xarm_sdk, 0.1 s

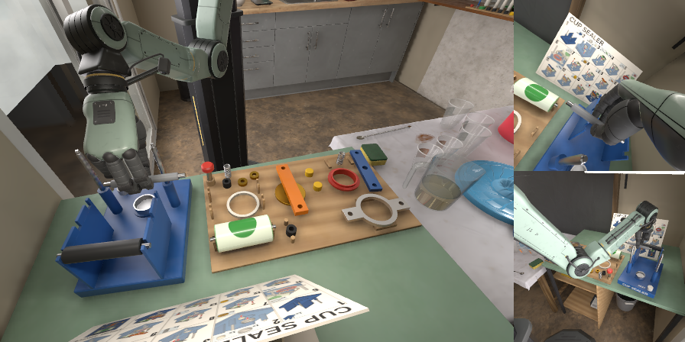R 444 -494 991, 0 1 -100, 87 -49 0, 10, tips 19 41 148, 30 71 150, 8 70 150, -13 51 67. Camera 851 -519 1328, -57 44 -69, 62 79 -1
arm.set_servo_cartesian([443.8, -493.8, 991.0, -179.7, -0.5, 61.0])
arm.set_gripper_position(75)
arm.move_thumb(19.4, 41.2, 148.5)
arm.move_index(30.3, 70.6, 149.7)
arm.move_middle(8.1, 70.4, 150.2)
arm.move_ring(-13.5, 50.8, 67.4)

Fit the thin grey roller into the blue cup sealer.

arm.set_servo_cartesian([426.2, -533.3, 979.8, -179.7, 0.0, 60.0])
arm.set_gripper_position(0)
arm.move_thumb(21.5, 61.2, 141.7)
arm.move_index(28.9, 61.7, 146.5)
arm.move_middle(7.4, 60.1, 145.5)
arm.move_ring(-13.4, 50.9, 67.3)
